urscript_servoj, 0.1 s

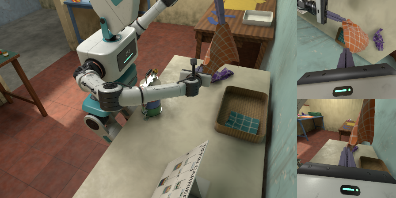R joints 109 35 -112 81 1 50 -84, 524 29 277, -5 95 -30, 100 4 -3, 2. L joints 133 18 -96 39 117 -101 -118, 577 160 467, 34 -27 -90, -48 77 -41, 2. Torso joints 285. Base. Camera 661 -837 855, -33 67 -66, 92 39 -6
servoj([1.9037, 0.6047, -1.9511, 1.4130, 0.0164, 0.8798, -1.4640]) # right
rq_move(251) # right
servoj([2.3290, 0.3151, -1.6685, 0.6834, 2.0491, -1.7697, -2.0524]) # left
rq_move(251) # left
set_torso([0.285])
set_base([0.000, 0.000, 0.0000])

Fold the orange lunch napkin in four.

servoj([1.9832, 0.5982, -2.0031, 1.3847, -0.0388, 0.9403, -1.3842]) # right
rq_move(255) # right
servoj([2.2985, 0.2785, -1.6718, 0.5896, 2.0673, -1.8211, -1.9700]) # left
rq_move(255) # left
set_base([0.000, 0.000, -0.0003])
